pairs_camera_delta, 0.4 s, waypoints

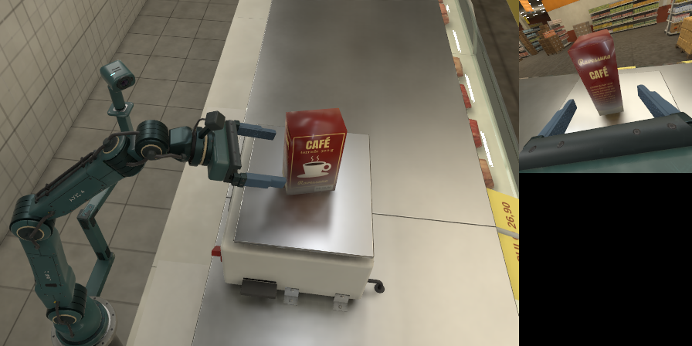R 25 -29 822, 94 12 32, 13 75 -65, 110. Camera 857, 0 -66 -75

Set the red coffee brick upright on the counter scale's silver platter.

position x=-60 y=+6 z=-5 rotation rx=-1.8 ry=-9.7 rz=+8.5
